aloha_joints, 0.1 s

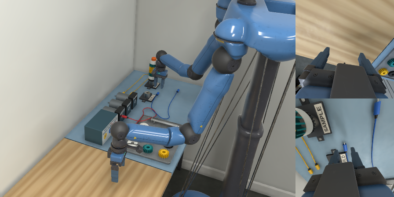R joints 42 20 73 0 -93 58, 432 -534 919, 0 1 -100, -99 17 0, 38. L joints 27 11 96 0 -107 -27, 455 403 982, 0 0 -100, 0 -100 0, 94. Torso joints 832. Base. Camera 181 1439 2012, 14 -84 -52, -98 -20 7
[0.466, 0.191, 1.678, 0.000, -1.869, -0.466, 1.00, 0.736, 0.342, 1.270, 0.003, -1.617, 1.006, 0.41, 0.832, 0.000, 0.000, 0.000]

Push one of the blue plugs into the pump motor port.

[0.466, 0.191, 1.676, 0.000, -1.868, -0.466, 1.00, 0.742, 0.351, 1.252, 0.003, -1.610, 1.010, 0.41, 0.832, 0.000, 0.000, 0.000]
